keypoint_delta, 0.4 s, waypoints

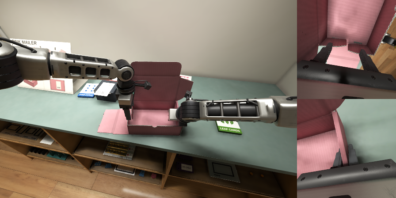R 142 474 367, 2 85 52, 100 0 -5, 12. L -85 419 369, 1 100 1, -6 1 -100, 75. Base. Head 3 43. Camera 1298, 0 68 73, 100 0 0

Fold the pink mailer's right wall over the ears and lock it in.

R502494503505499499494499500 L498516497499499493500501502 B500500500
